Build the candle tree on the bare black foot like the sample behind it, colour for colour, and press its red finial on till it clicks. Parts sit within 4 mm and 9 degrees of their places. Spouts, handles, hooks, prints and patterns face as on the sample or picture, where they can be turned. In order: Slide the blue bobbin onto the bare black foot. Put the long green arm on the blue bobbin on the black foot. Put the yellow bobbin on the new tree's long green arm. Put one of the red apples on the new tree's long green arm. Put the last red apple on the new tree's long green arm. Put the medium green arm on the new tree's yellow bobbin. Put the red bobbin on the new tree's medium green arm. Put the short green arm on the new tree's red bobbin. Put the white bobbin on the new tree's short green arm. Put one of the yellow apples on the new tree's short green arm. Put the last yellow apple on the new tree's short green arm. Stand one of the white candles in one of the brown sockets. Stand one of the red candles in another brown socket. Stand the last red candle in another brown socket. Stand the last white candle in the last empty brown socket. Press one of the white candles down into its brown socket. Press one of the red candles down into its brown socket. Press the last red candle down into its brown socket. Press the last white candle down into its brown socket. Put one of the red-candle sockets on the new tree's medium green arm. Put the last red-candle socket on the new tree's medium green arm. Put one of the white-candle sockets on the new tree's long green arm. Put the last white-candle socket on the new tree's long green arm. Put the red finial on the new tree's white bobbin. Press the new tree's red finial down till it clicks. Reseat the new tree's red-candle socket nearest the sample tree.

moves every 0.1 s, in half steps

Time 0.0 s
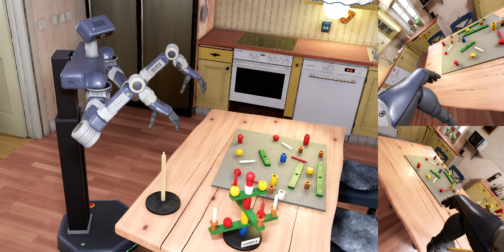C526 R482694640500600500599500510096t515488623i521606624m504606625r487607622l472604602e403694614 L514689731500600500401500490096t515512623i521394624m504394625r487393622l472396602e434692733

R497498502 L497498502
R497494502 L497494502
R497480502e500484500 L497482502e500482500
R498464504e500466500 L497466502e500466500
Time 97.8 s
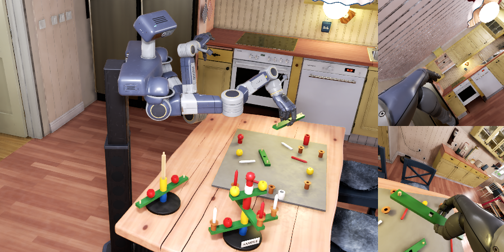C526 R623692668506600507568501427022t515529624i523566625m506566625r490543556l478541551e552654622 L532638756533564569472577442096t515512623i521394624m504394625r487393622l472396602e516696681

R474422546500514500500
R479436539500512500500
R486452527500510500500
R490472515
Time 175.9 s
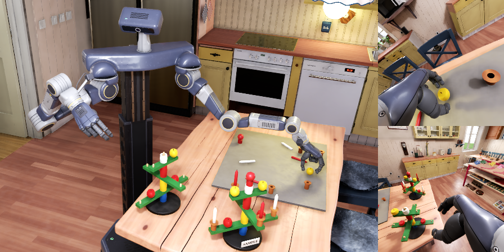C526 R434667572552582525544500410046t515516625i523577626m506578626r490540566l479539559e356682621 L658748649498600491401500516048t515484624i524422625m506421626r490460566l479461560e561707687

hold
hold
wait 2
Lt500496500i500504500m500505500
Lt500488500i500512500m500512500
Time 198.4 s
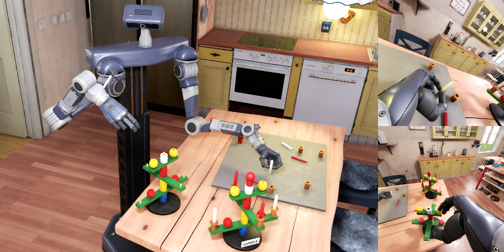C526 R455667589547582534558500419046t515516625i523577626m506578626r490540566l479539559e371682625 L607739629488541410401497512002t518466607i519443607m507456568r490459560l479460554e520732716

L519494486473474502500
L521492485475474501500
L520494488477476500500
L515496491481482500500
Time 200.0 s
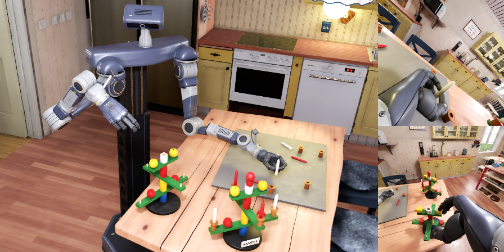C526 R455667589547582534558500419046t515516625i523577626m506578626r490540566l479539559e370682625 L613737625510520403401497489002t518466607i519443607m507456568r490459560l479460554e517732715

L485502467
L480502456498500501500t500497499i500502500
L479502450
L478500448
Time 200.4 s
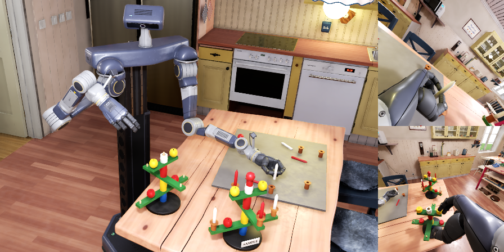C526 R455667589547582534558500419046t515516625i523577626m506578626r490540566l479539559e371682625 L609737615509519402401497490002t518466607i519443608m507456568r490459560l479460554e516730710

L477502451
L483506464
L490510476
L495506489
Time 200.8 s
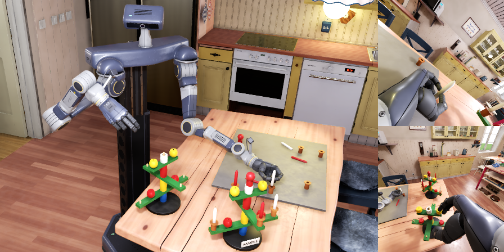C526 R455667589547582534558500419046t515516625i523577626m506578626r490540566l479539559e370682625 L605739606509520402401497490002t518466607i519443608m507456568r490459560l479460554e515727705

hold
hold
hold
L499500503499500498500
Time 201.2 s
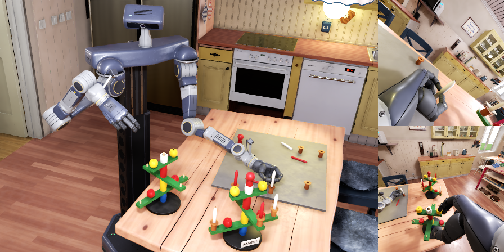C526 R455667589547582534559500419046t515516625i523577626m506578626r490540566l479539559e370682625 L605739606510519402401497490002t518466607i519443608m507456568r490459560l479460554e515727704

L499502503
L500504504499500498500
L500504504
L499508505
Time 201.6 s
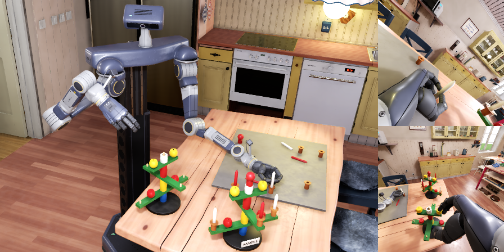C526 R455667589547582534558500419046t515516625i523577626m506578626r490540566l479539559e370682625 L605741606510519402401498490002t518466607i519443608m507456568r490459560l479460554e517728707

L499508505
hold
L499504503
hold
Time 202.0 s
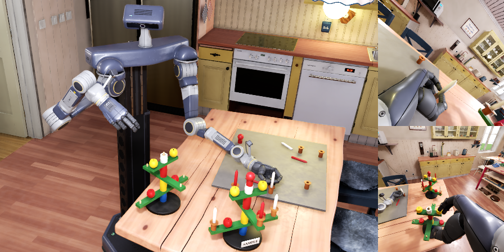C526 R455667589547582534558500419046t515516625i523577626m506578626r490540566l479539559e370682625 L605742606510519402401498490001t518465606i519443608m507456568r490459560l479460554e518728708

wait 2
Lt500499500i500501500
Lt500501500i500499500
Lt500503500i500498500
Lt500504501i500496500
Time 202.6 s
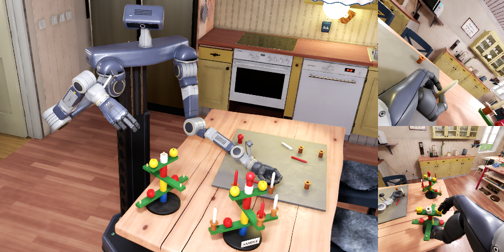C526 R455667589547582534558500419046t515516625i523577626m506578626r490540566l479539559e371682625 L605742606510519402401498490002t518466606i519442608m507456568r490459560l479460554e518728708

Lt500505500i499493500m500500501r500500501l500500501
Lm500500504r500500502l500500502
Lm500500505r500500503l500500503
hold
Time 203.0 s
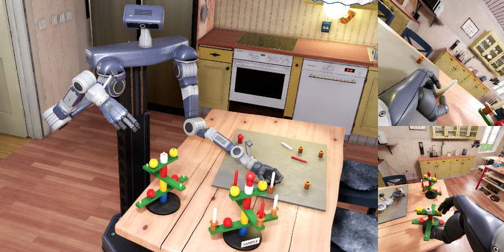C526 R455667589547582534558500419046t515516625i523577626m506578626r490540566l479539559e370682625 L605742606510519402401498490010t518471606i518435608m507456571r490459562l479460556e518728708

Lm500500503r500500502l500500502
Lr500500502
Ll500500501
Lt499500500l500500501
Lr500501501
hold
L499496503r500501501l501501501
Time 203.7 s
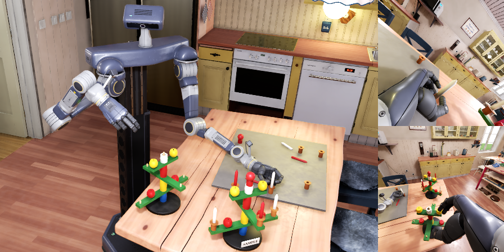C526 R455667589547582534558500419046t515516625i523577626m506578626r490540566l479539559e370682625 L605742606510519402401498490011t517471606i518435608m507456574r490460566l478460559e518728708

L501496502
hold
hold
hold
L497494525t500503500i500498499
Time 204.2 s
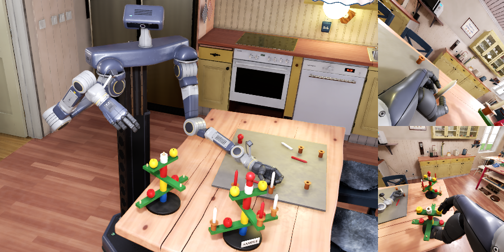C526 R455667589547582534558500419046t515516625i523577626m506578626r490540566l479539559e370682625 L605741606510519402401498490011t517471606i518435608m507456574r490460566l479461560e518728708

L496490547502502499500
L504488556504506500500i499498500
L515490559507510500500
L533496557514518501500
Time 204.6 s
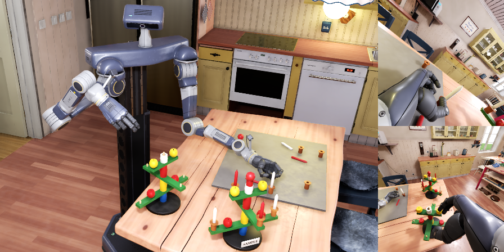C526 R455667589547582534559500419046t515516625i523577626m506578626r490540566l479539559e370682625 L606740617506522403400498494015t517474606i517432608m507456574r490460566l479461560e516732714

L546500552522524501500e547492509
L549498550523528500500
L546500549524530497500
L543500551523528495500
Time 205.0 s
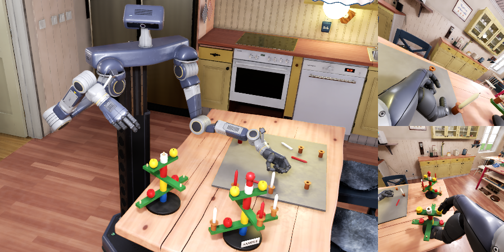C526 R455667589547582534558500419046t515516625i523577626m506578626r490540566l479539559e371682625 L615741628487539409401499514015t517474606i517432608m507456574r490460566l479461560e528729716

L538498552523528495500
L534498552525528494500
L531500551524528493500
L527502549524528493500
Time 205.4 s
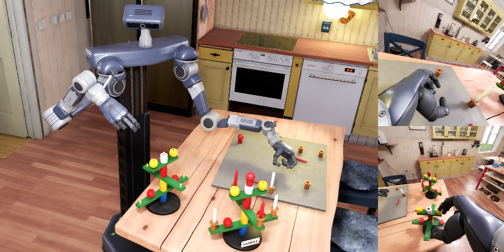C526 R455667589547582534558500419046t515516625i523577626m506578626r490540566l479539559e370682625 L623741639471555422406499534015t517474606i517432608m507456574r490460566l479461560e541723716

L526500550523528491500
L521500550522530489500
L517500548522528486500
L513500548521528485500
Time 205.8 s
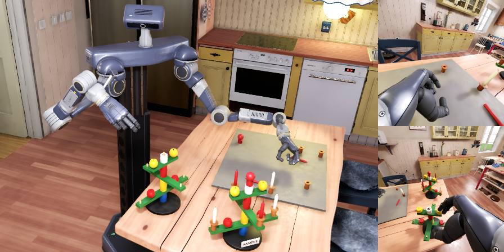C526 R455667589547582534558500419046t515516625i523577626m506578626r490540566l479539559e370682625 L628742650461570440416499554015t517474606i517432608m507456574r490460566l479461560e553715719

L510500548519528486500
L508500547519528486500
L503500547518528484500
L499500548517528482500
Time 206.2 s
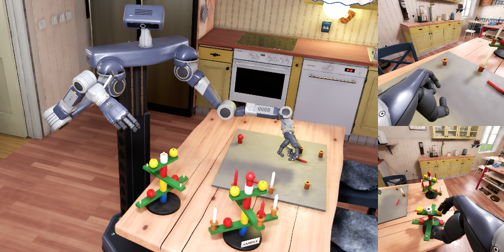C526 R455667589547582534558500419046t515516625i523577626m506578626r490540566l479539559e370682625 L629743661459582460429499571015t517474606i517432608m507456574r490460566l479461560e560709722

L495502550515528482500
L491502550515528482500
L487500548514528480500
L484502547513528478500
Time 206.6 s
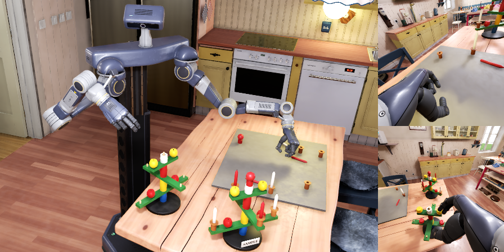C526 R455667589547582534559500419046t515516625i523577626m506578626r490540566l479539559e370682625 L628744672465591478446500584015t517474606i517432608m507456574r490460566l479461560e561709726

L481502549513528478500
L478502549511528479500
L475502551508528479500
L472502550508528479500
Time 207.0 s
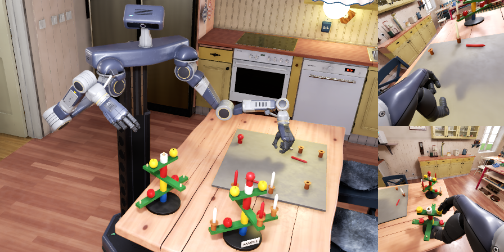C526 R455667589547582534559500419046t515516625i523577626m506578626r490540566l479539559e371682625 L624745684479597492466500594015t517474606i517432608m507456574r490460566l479461560e557714731

L467502550507528477500
L463504551504528476500
L460504550504528476500
L458504551504528476500
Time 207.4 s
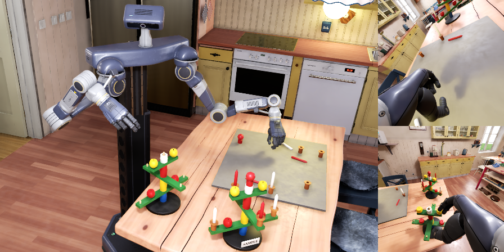C526 R455667589547582534559500419046t515516625i523577626m506578626r490540566l479539559e371682625 L618746695497600499486500599015t517474606i517432608m507456574r490460566l479461560e550722737

L456504550503528477500
L454504551501528478500
L455504549499526479500
L464502536498520485500
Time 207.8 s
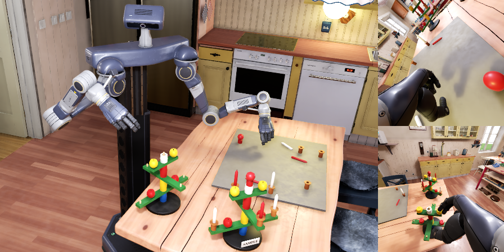C526 R455667589547582534559500419046t515516625i523577626m506578626r490540566l479539559e371682625 L608747706515599499507500600015t517474606i517432608m507456574r490460566l479461560e539729741

L475502525499514491500
L488502514
hold
L501500502500500500500
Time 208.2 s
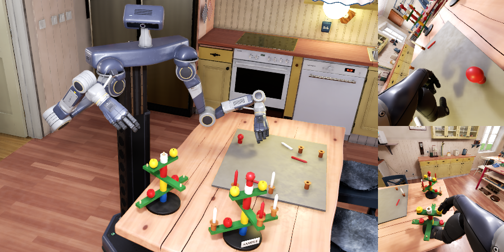C526 R455667589547582534558500419046t515516625i523577626m506578626r490540566l479539559e371682625 L605748709519598497514500599015t517474606i517432608m507456574r490460566l479461560e536730743

hold
L498498501 B500500499
B506498491
B516494475
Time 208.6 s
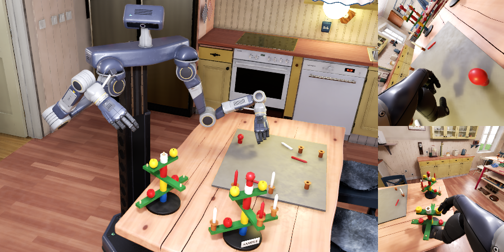C526 R453667589547582532557499418046t515516625i523577626m506578626r490540566l479539559e370682625 L605747705519598496516501599015t517474606i517432608m507456574r490460566l479461560e536730741

B527488459
B536484446
B541482438
B542481435
